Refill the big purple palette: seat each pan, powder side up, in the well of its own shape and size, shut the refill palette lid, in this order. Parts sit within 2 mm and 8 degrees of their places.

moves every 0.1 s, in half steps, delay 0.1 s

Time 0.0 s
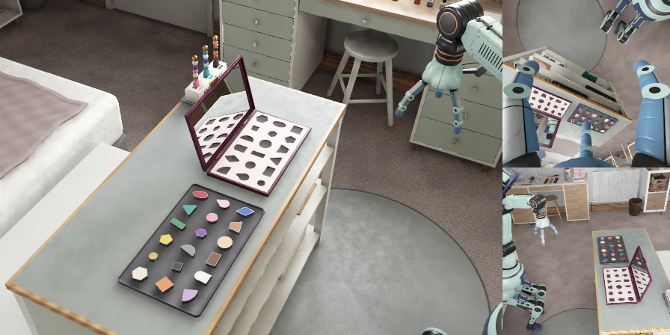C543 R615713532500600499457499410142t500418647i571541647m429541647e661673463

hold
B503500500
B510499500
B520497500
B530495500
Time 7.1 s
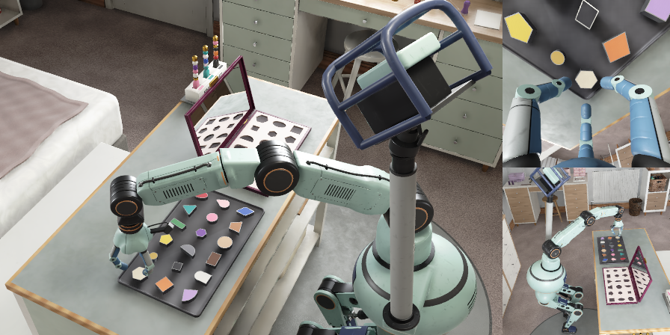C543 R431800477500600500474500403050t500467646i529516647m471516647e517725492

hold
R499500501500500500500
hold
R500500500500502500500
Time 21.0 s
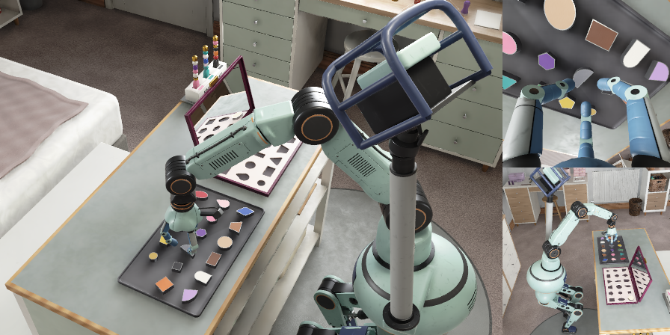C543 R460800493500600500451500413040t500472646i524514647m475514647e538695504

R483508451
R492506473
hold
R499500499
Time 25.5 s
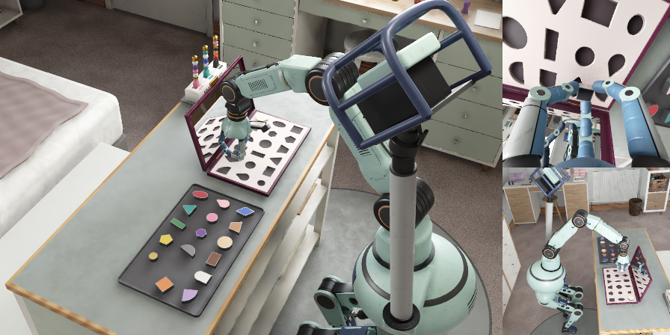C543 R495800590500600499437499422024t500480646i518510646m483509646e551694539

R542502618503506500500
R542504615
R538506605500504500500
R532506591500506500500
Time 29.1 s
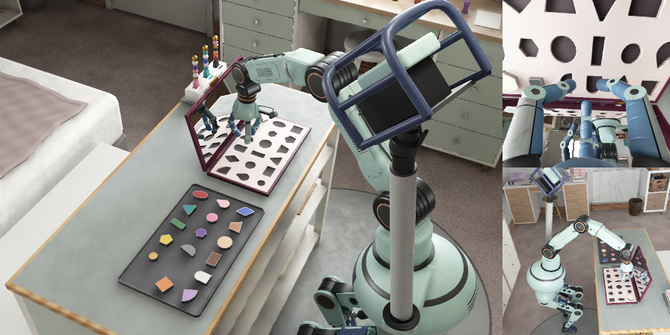C543 R499800604500600500419500441036t500474646i523513646m478513646e552699548

R460500385499526501500
R460500385499526501500
R459500384497526500500
R460500385497526500500
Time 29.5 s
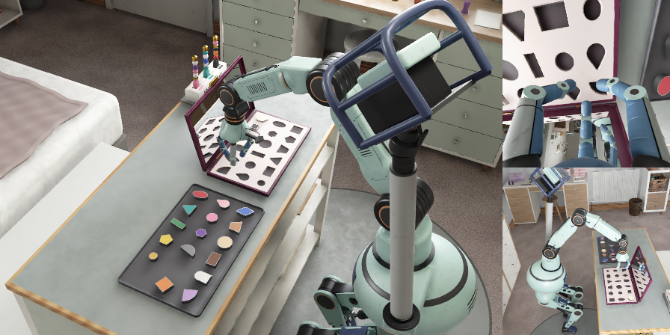C543 R491799579500600501409500459036t500474646i523513646m478513646e551692535

R460500385499528501500
R460500382499528501500
R460500385497526500500
R459500386497526500500
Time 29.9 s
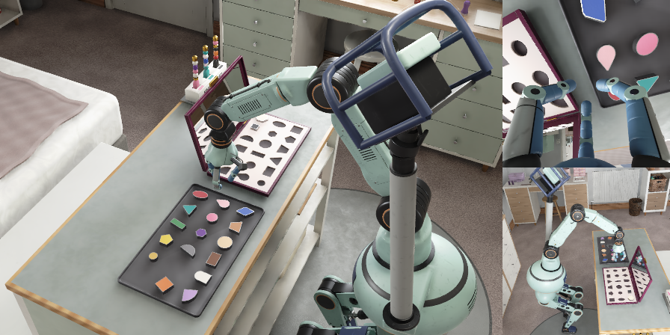C543 R482799553500600500402500478036t500474646i523513646m478513646e550689525

R460500385499528501500
R460500382499528501500
R459500384497526500500
R458504385497526500500
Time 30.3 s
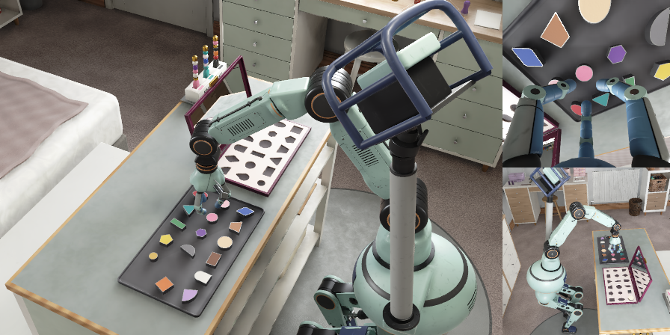C543 R473799527500600500400500499036t500474646i523513646m478513646e547689516

R461508391499526501500
R467510402499522501500
R476508424499518501500
R485508452499512501500
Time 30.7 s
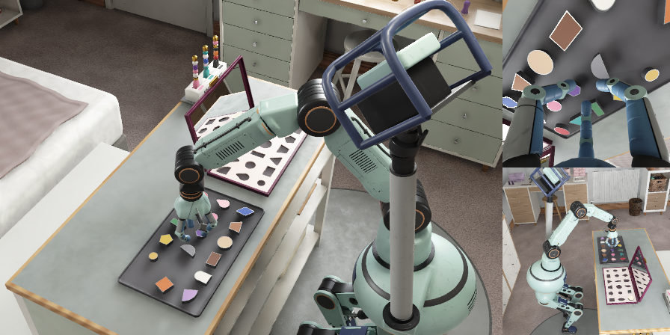C543 R465801504500600501401500516036t500474646i523513646m478513646e541693508

R491506475497506500500
hold
hold
hold
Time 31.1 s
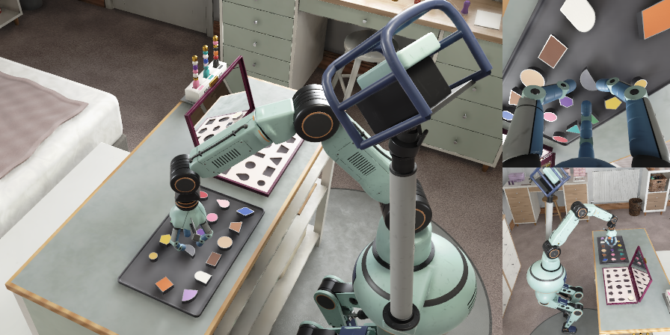C543 R464802499500600500402500521036t500474646i523513646m478513646e538694505

hold
R500510500
R500522497
R500530497
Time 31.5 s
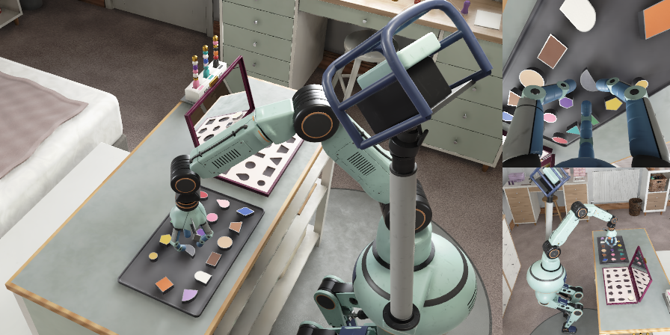C543 R464804499500600499402500521036t500474646i523513646m478513646e538695505

R500530500
R500524500
R500516500
R500508500
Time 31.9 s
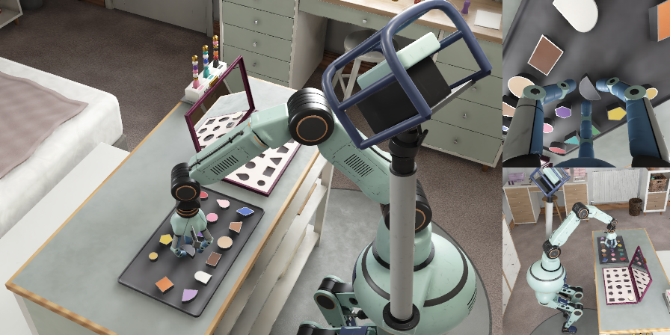C543 R464809499500600499402500521036t500474646i523513646m478513646e536697505

hold
hold
Rt500511500i491495500m509494500
hold
Rt500501500i498499500m502499500
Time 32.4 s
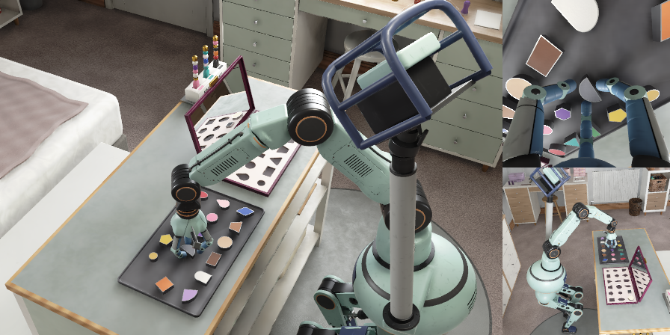C543 R464810499500600499402500521032t500476646i521512646m479512646e535697505

Rt500502498i494497497m505497497
Rt500506496i489494494m510495494
Rt500508496i488493494m511494494
Rt500507497
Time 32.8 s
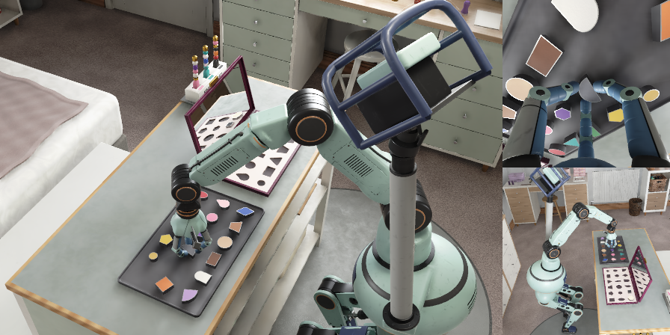C543 R464810499500600499402500521023t500480646i518510646m483509646e535697505

hold
Rm510496496
hold
hold
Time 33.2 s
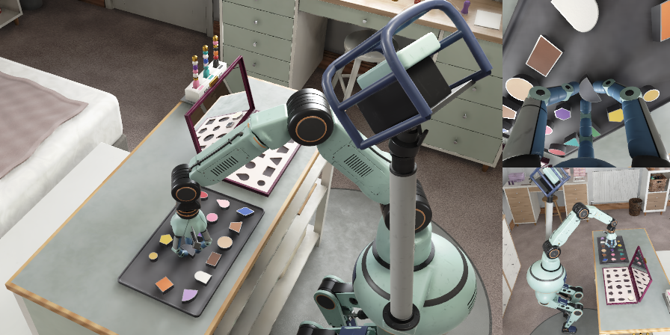C543 R464810499500600499402500521023t500481645i518510646m483509645e535697505

R500482500
R500466503500498500500
R506464517
R514470535500498500500
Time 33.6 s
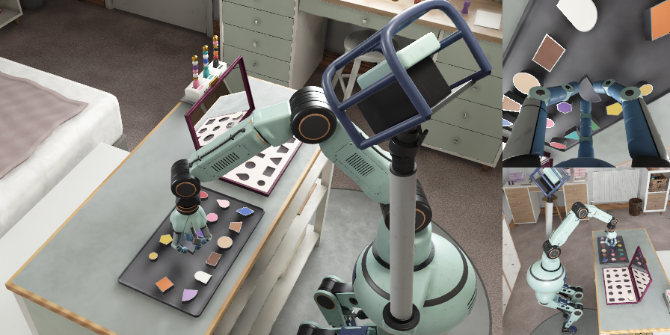C543 R464805499500600499402500520023t500481645i518510646m483509645e537696505

R521476565500496500500
R531484593501492499500
R535490611501492499500
R537496615500492500500
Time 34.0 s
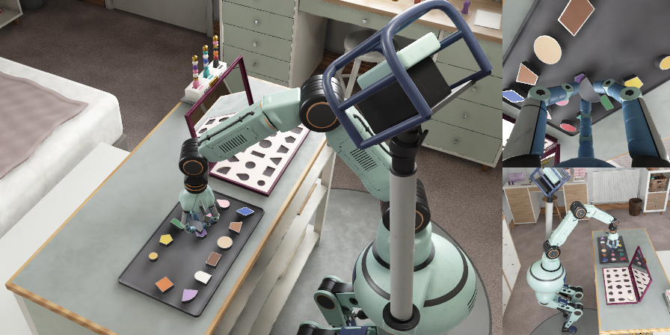C543 R469801516500600499401500516023t500481645i518510646m483509645e542692511

R538498616501490501500
R538500616503490500500
R538498619501492499500
R538500616501492499500
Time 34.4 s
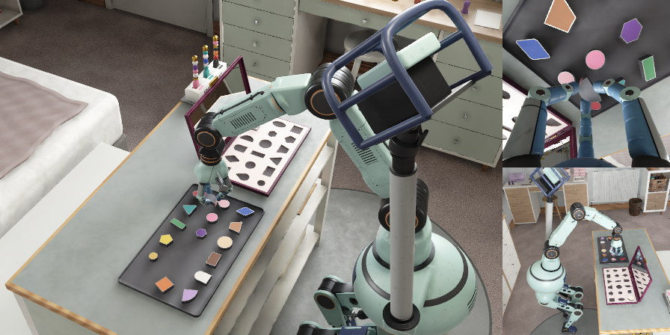C543 R477800542499600499400500509022t500481645i518510646m483509645e547689520

R538500619501492499500
R537500618501492499500
R538500619503492500500
R538500616503492500500
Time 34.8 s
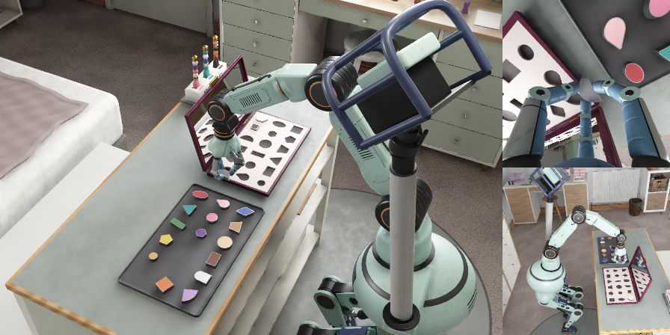C543 R486800568500600499400500503022t500481645i518510646m483509645e550691529

R537500615501492499500
R537502618501490499500i488494494m510497496
R538502619503490500500
R537504615503492500500
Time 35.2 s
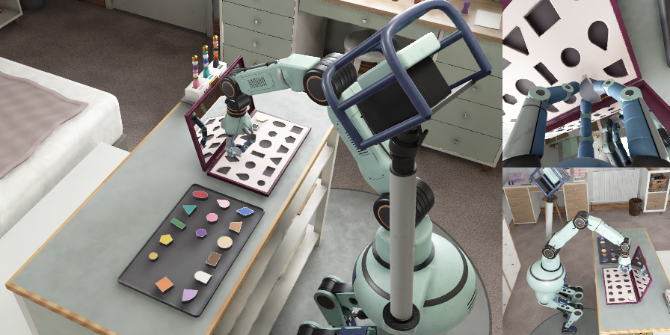C543 R494800594500600499400500496022t500481645i518510646m483509646e550695540

R534506604501494499500
R529506588501494499500
R520506563
R514506538501498501500
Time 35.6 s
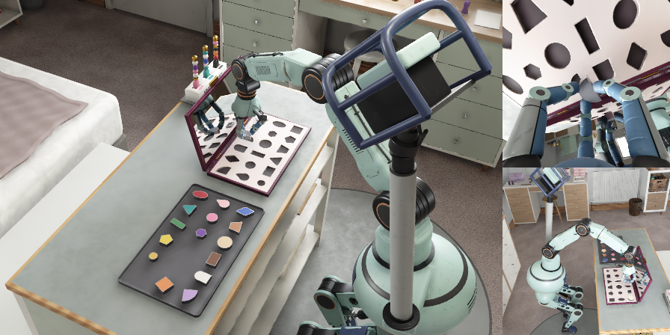C543 R501802616500600499400500491022t500481645i518510646m483509646e551703552

R506502517501498501500
hold
R499500499
hold
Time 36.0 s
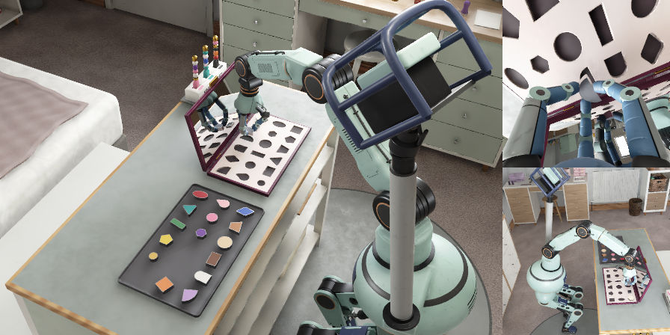C543 R502802619500600500401500490022t500481645i518510646m483509646e552705555

hold
hold
R501506499500504500500
R501514499500506500500
R501520499500506500500
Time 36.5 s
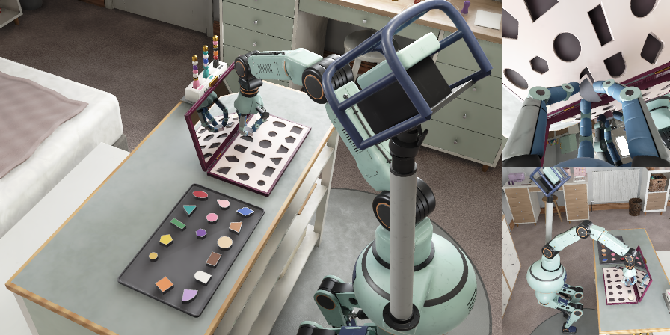C543 R502803619500600500400500491022t500481645i518510646m483509646e551705555

R500520500
R500518500
R500516500
R500512500
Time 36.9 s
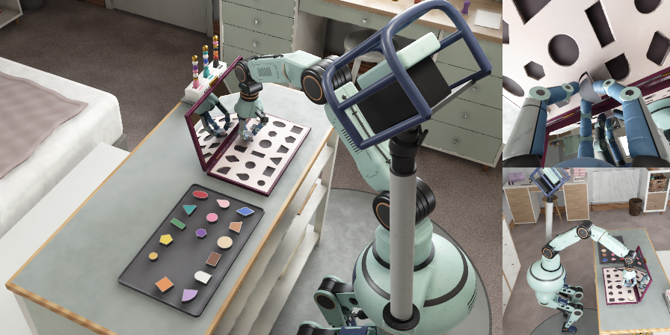C543 R503807619500600500400500493022t500481645i518510646m483509646e551707556

R500508500
R500504500
hold
hold
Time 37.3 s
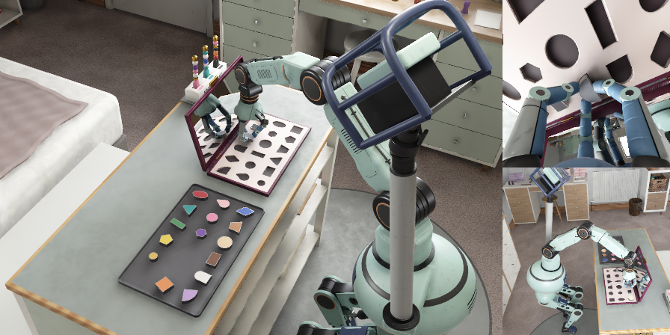C543 R503809619500600500400500493022t500481645i518510646m483509646e550708556

Rt500503499i494497497m506499498
Rt500499500i499500500m501500500
Rt500498500i502501500m498501500
Rt500498500i502501500
hold
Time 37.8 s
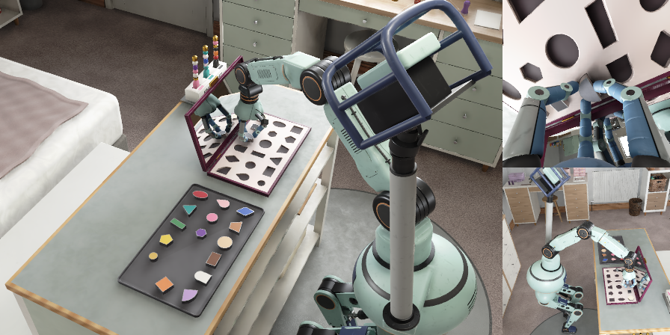C543 R503809619500600500400500493026t500479645i519510646m482510646e550707556

hold
R500492500
R500478500
R498468490500502500500t500494500i506504500m494504500
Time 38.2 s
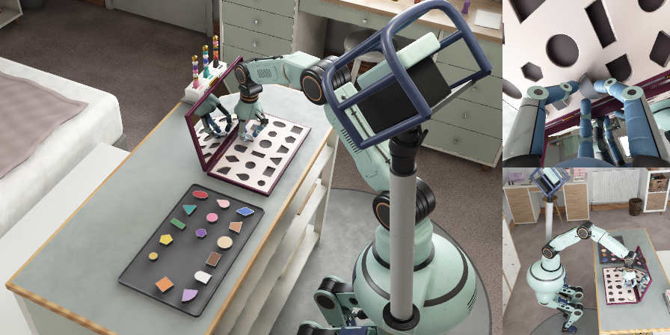C543 R503807619500600500400500493027t500478645i520511646m481510646e551707556

R495468473t500493501i506504501m493505501
R490474446500506500500t500494501
R482480414500510500500t500497501
R478486390500510500500
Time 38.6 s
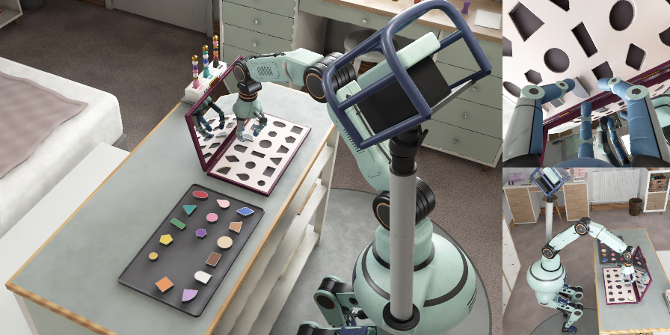C543 R501801610500600500400500497041t500472646i525514647m475514647e552702551

R476492378499512499500t500499500
R474496373497512500500
R473498372499512501500
R476500375500512500500
